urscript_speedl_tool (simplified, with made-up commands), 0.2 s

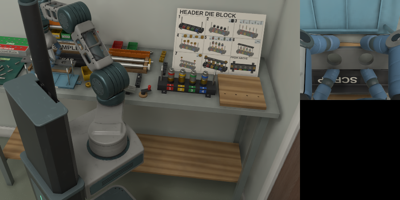R -457 903 1318, 0 100 0, -63 0 78, 55, tips 0 -35 156, 35 0 156, 0 40 157, -40 0 157. Base. Camera 963, 2 65 76, 100 -3 0

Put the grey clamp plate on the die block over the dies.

speedl(in_tool([0.002, -0.002, -0.155, 0.00, 0.00, 0.00]), a=5)
rq_move(191)
set_thumb([0.000, 0.000, 0.000])
set_index([0.000, 0.000, 0.000])
set_middle([0.000, 0.000, 0.000])
set_ring([0.000, 0.000, 0.000])
set_base([0.000, 0.000, 0.00])
